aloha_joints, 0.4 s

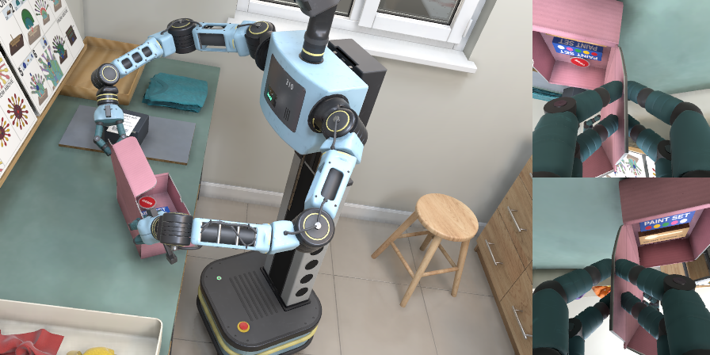R joints 66 51 -78 79 122 -58 -156, 552 -159 968, 10 73 -68, -97 21 8, 0, tips 19 -12 129, 19 1 128, -19 5 130, -19 -7 130. L joints 48 44 -48 79 102 -70 -150, 553 156 968, 9 -73 -68, 97 21 -9, 0, tips 19 8 129, 19 -4 129, -19 -8 130, -19 4 130. Torso joints 759. Base. Camera 842 1037 1960, -44 -63 -64, -88 44 18
[0.830, 0.768, -0.836, 1.372, 1.781, -1.229, -2.614, 0.00, 0.019, 0.008, 0.129, 0.019, -0.004, 0.129, -0.019, -0.008, 0.130, -0.019, 0.004, 0.130, 1.148, 0.898, -1.355, 1.384, 2.124, -1.009, -2.714, 0.00, 0.019, -0.012, 0.129, 0.019, 0.001, 0.128, -0.019, 0.005, 0.130, -0.019, -0.007, 0.130, 0.759, 0.000, 0.000, 0.000]

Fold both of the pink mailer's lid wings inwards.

[0.751, 0.928, -0.876, 1.671, 1.632, -0.968, -2.228, 0.00, 0.019, -0.018, 0.112, 0.019, 0.033, 0.096, -0.019, 0.032, 0.096, -0.019, -0.036, 0.095, 1.174, 1.044, -1.444, 1.682, 1.904, -0.733, -2.285, 0.00, 0.019, 0.014, 0.113, 0.019, -0.032, 0.099, -0.019, -0.034, 0.095, -0.019, 0.034, 0.095, 0.759, 0.000, 0.000, 0.000]
